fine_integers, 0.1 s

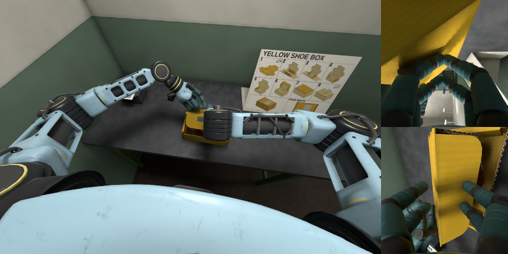R 417 -29 153, 61 -1 -79, -79 2 -61, 48, tips 19 -31 131, 19 33 131, -19 32 131, -19 -30 131. L 483 24 146, -1 -71 -71, 100 -2 0, 0, tips 18 4 131, 19 -6 131, -19 -8 129, -19 2 130. Base. Camera 119 12 587, 49 8 -87, 16 -99 0
41692,-2897,15275,-18272,18692,-6309,4771,1851,-3077,13083,1857,3313,13117,-1857,3243,13080,-1857,-3021,13082,48305,2360,14563,17833,17420,-7309,0,1848,370,13053,1857,-590,13134,-1857,-835,12950,-1857,152,12959,0,0,0

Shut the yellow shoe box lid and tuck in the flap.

41446,-2928,12443,-18896,19419,-5460,5122,1851,-3233,13084,1857,3441,13122,-1857,3530,13096,-1857,-3209,13084,47169,2401,13263,17861,17412,-7351,0,1848,-1688,11770,1857,2552,10973,-1857,1749,11358,-1857,-2513,11036,25,5,0
